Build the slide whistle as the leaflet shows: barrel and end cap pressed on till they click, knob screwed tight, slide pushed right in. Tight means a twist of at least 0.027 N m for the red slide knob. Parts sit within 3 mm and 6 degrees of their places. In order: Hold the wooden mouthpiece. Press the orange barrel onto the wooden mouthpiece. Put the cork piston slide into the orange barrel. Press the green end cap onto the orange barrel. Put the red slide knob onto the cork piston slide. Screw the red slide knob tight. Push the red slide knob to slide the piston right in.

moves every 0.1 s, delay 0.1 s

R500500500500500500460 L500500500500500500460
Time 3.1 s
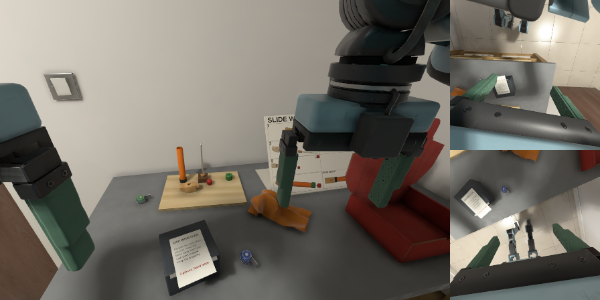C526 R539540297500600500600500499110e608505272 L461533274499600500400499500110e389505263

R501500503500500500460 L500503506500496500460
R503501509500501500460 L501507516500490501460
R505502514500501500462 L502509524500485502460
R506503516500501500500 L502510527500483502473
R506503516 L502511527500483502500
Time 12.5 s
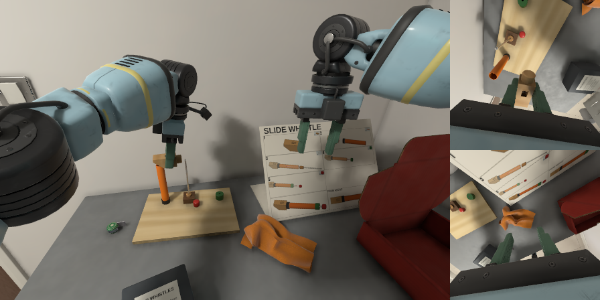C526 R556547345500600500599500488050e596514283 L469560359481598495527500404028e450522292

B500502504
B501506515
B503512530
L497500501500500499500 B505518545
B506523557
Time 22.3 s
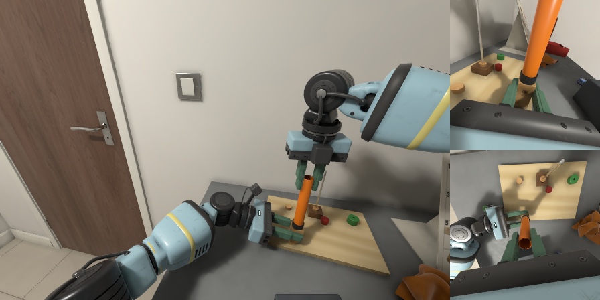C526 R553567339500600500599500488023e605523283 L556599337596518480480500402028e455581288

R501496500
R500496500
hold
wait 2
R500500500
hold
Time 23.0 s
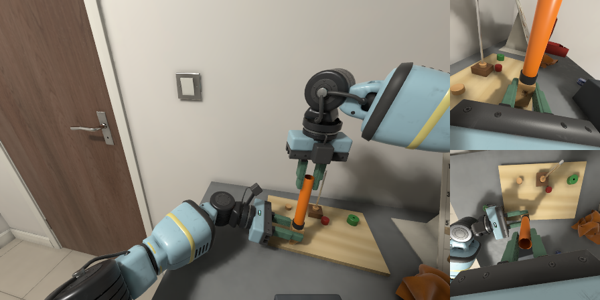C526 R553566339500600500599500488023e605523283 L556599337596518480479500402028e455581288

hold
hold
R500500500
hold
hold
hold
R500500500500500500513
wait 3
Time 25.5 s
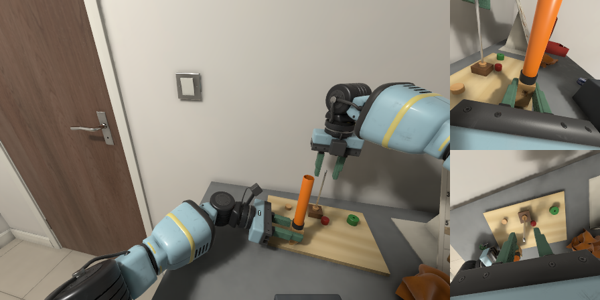C526 R578576363500600499594500467036e596530289 L556599337596518480479500402028e455581288

hold
hold
R500500500
hold
hold
R500500500500500500464
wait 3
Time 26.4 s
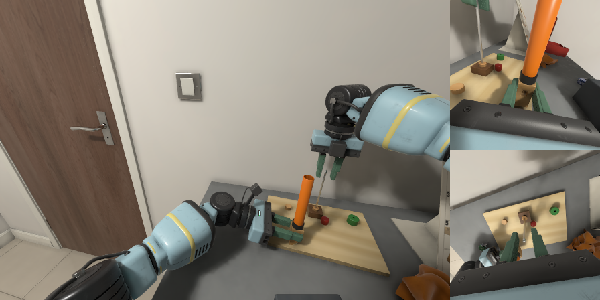C526 R578576363500600500594500467020e597531289 L556599337596518480479500402028e455581288

hold
hold
R500497500
R500483500
R499467499
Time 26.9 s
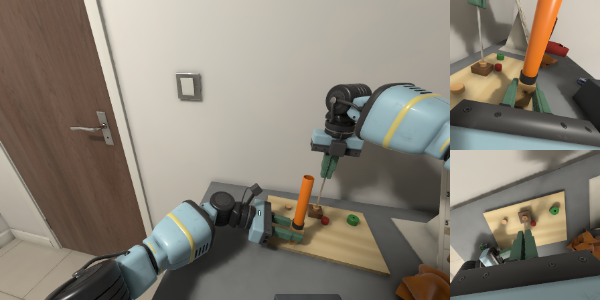C526 R578575363500600500594500467004e597530289 L556599337596518480479500402028e455581288

R495459496500499499500
R492458492500497499500
R488458489500496500500
R487459488500496500500
R485460487500496500500
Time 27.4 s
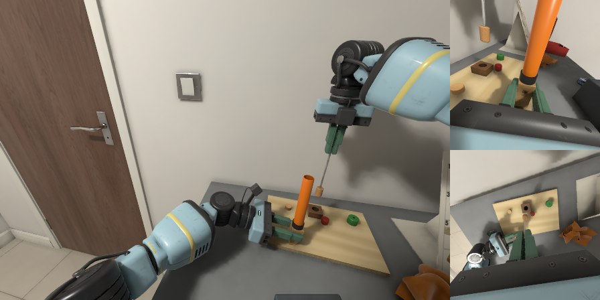C526 R574552359500600500596500471004e592520288 L556599337596518480479500402028e455581288

R484460486500496500500
R485460486500496500500
R485460486500495500500
R485461486500495500500e479475492
R483464484500496500500e482473488
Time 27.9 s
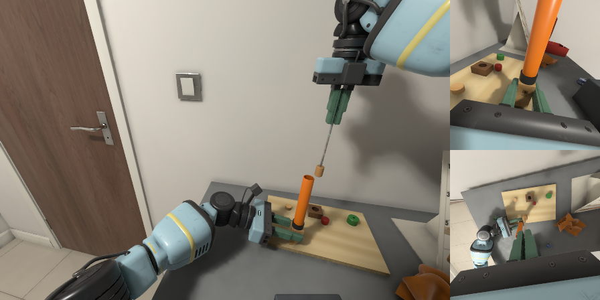C526 R566530351500600500598500479004e585509285 L556599337596518480479500402028e455581288

R479475479500496500500e498479488
R477489476499495500500e511487489
R480500478499495500500e516494492
R485504483
R492504491
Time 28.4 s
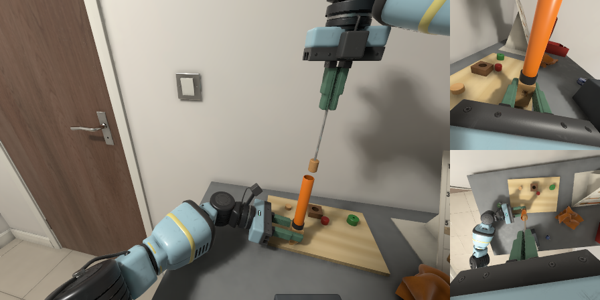C526 R554521340501600500599499487004e585499279 L556599337596518480479500402028e455581288

hold
R500500501500499500500
hold
R500501500500500500500
hold
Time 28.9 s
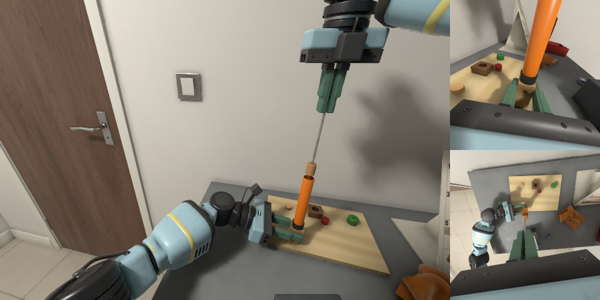C526 R553522339500600500599500488004e587499278 L556599337596518480479500402028e455581288

hold
hold
hold
R501500501
R501500502
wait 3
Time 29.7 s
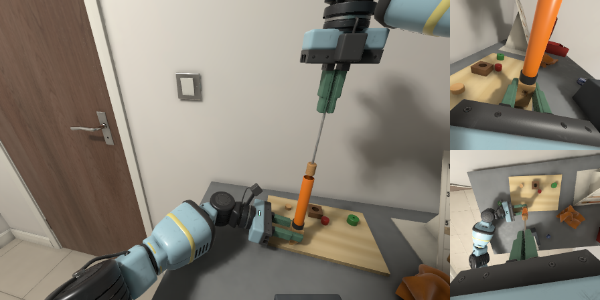C526 R553522339500600500599500488004e587499278 L556599337596518480479500402028e455581288

R500504501
R500507501
R500509501
R500511501
R500519501
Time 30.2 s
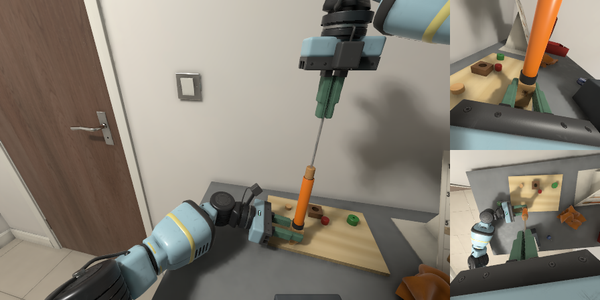C526 R553525339500600500599500488004e589500279 L556599337596518480479500402028e455581288

R500528501
R501533501
R501535500
R501536500
R501536501
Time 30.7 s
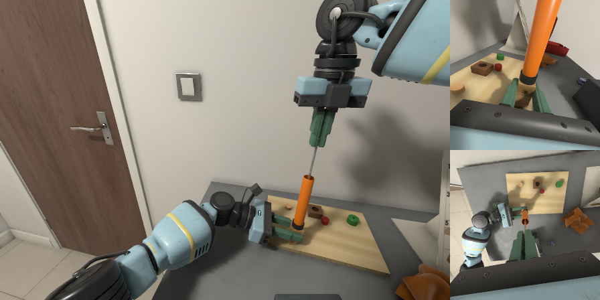C526 R553541339500600500599500488004e596507280 L556599337596519480479500402028e455581288

R500534501e509511502
R500530501
R500523501
R501515500
R500508500
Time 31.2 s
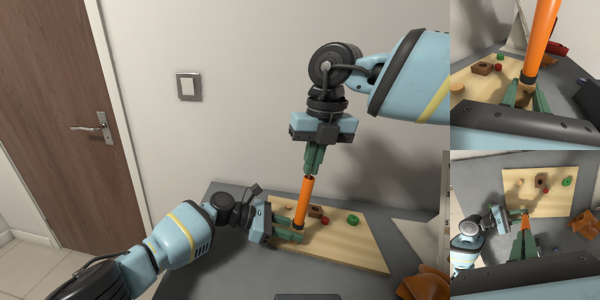C526 R553557339500600500599500488004e602514281 L556599337596519480479500402028e455581288

hold
hold
R500500501
hold
hold
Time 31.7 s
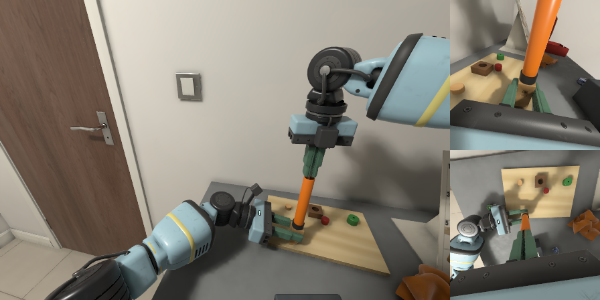C526 R553558340500600500599500488004e602514281 L556599337596519480479500402028e455581288

hold
R500500500500500500540
R500500500500500500540
R500500500500500500540
R501500500500500500528
hold
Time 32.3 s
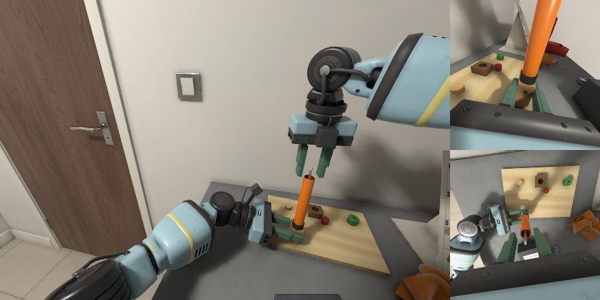C526 R553558339500600500599500488042e602514281 L556599337596518480479500402028e455581288

hold
R501495501
R503481502500501500500
R510474504500503500500
R525483509500507500500
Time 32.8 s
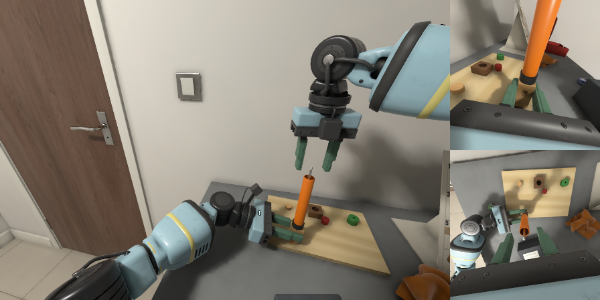C526 R555552340500600500599500487049e601513281 L556599337596518480479500402028e455581288

R538493514500510500500
R544499516500511500500
R543505515500513500500
R539514514500514500500e511506496
R534524512500515500500
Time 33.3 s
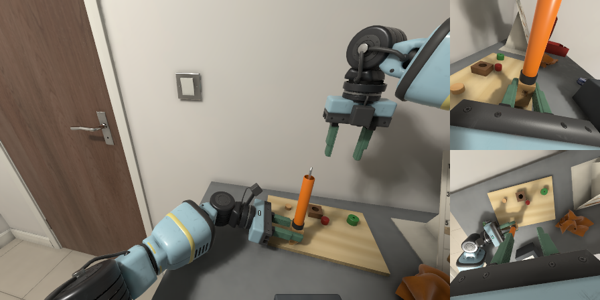C526 R576551347500600500594500466049e606514279 L556599337596519480479500402028e454581288

R527533509500516500500
R521540506500516500500
R518542505500516500500
R518542505500516500500
R518542506500516500500
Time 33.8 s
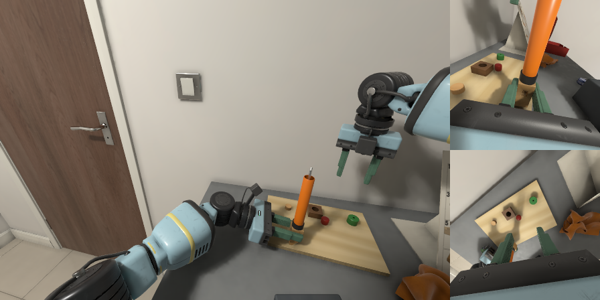C526 R589571351500600500580500440049e612522278 L556599337596519480479500402028e455581288

R517542506501516500500
R518541505501516500500
R518541505500515500500e504516501
R517540505500515500500e502515502
R514535504500513500500
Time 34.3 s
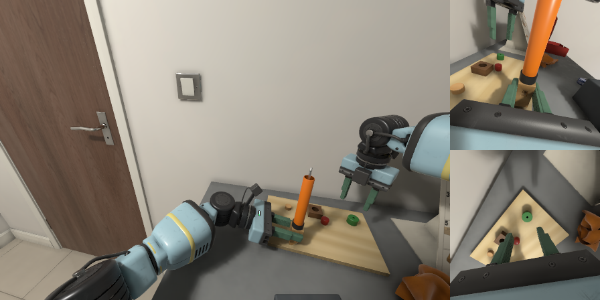C526 R599594353500600500558500419049e616532279 L556599337596519480479500402028e455581288

R512528503500510500500
R508518503500507500500
R503508502
hold
R500500500
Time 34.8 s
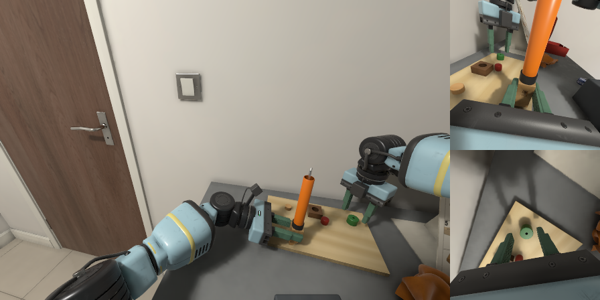C526 R603605354500600500546500411049e616538280 L556599337596518480479500402028e455581288

hold
hold
R500506499
R500512497
R501514498
R500513500
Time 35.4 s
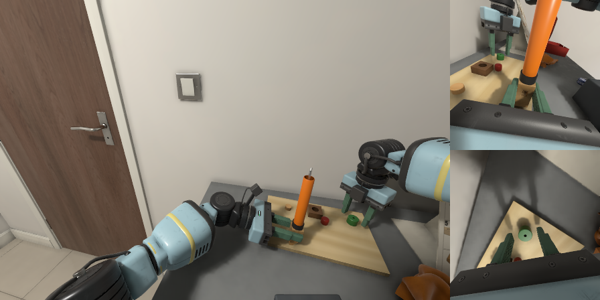C526 R603608353500600500546500411049e617539279 L556599337596518480479500402028e455581288

R500508500
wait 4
R500500501500500500460
R500500501500500500460
R500500500500500500460
hold
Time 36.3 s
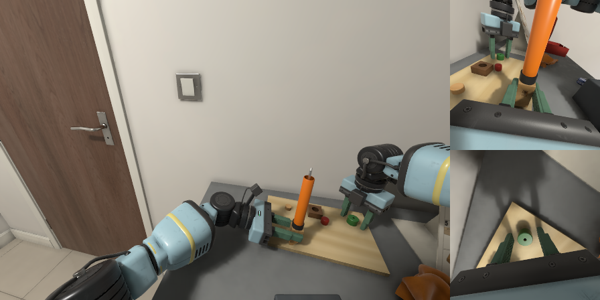C526 R603611353500600500546500411049e617541280 L556599337596518480479500402028e455581288

hold
hold
R500501501500500500464
hold
R499492500
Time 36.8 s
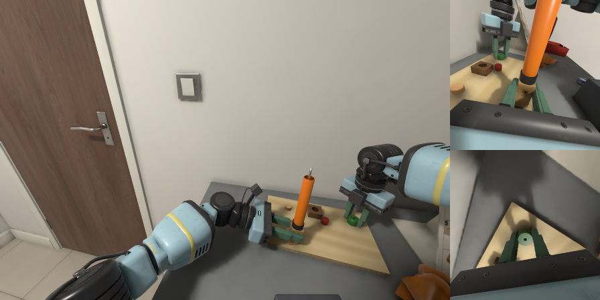C526 R604611353500600500546500411029e617541279 L556599337596518480479500402028e455581288

R498476499
R495463499500496500500
R490459498500490500500
R485459497500486500500e497477497
R483458496500485500500e495478500
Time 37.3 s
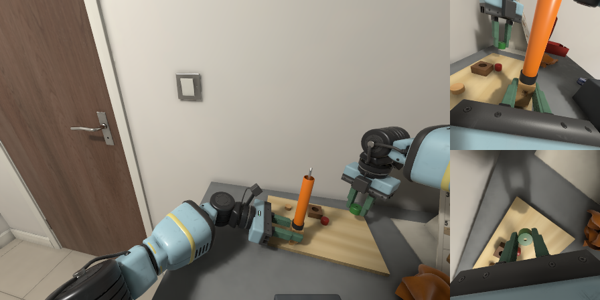C526 R601597353500600500553500415028e618535278 L556599337596518480479500402028e455581288

R482458496499484500500e493481500
R483459497500484500500
R482460497500485500500
R482459496500484500500
R482459496500484500500
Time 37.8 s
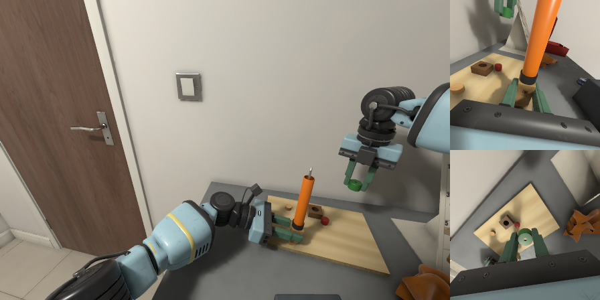C526 R591574351500600500575500434028e614524278 L556599337596518480479500402028e455581288

R483459496499484500500
R480461496499484499500
R475465494500484499500
R468475491500484500500
R463487488500486500500e489489500
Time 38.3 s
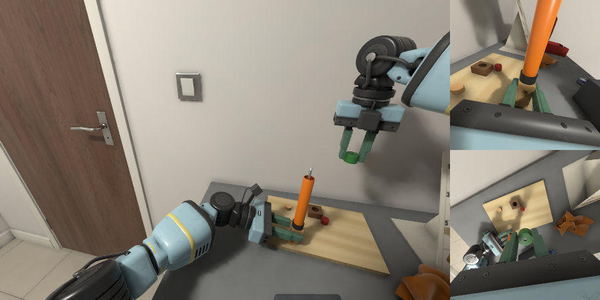C526 R580552349501600500592500461028e607515279 L556599337596518480479500402028e455581288

R459497486500487500500e490492501
R459502486500489500500e491496503
R464504488499491500500e490498504
R472503490499492501500
R482502494500495501500
